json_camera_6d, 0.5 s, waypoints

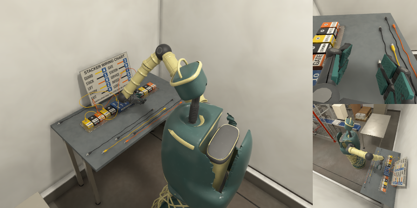R -129 -47 1977, 57 2 82, 58 70 -42, 60. Base. Camera 2212, 1 -78 -63
{"arm": {"position": [-0.129, -0.047, 1.977], "rotation": [0.585, -0.711, -0.390, 0.576, 0.703, -0.419], "gripper": 0.060}, "base": [0.000, 0.000, 0.000]}

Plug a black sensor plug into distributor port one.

{"arm": {"position": [-0.054, -0.015, 2.033], "rotation": [0.247, -0.894, -0.374, 0.737, 0.424, -0.527], "gripper": 0.060}, "base": [0.000, 0.000, 0.000]}
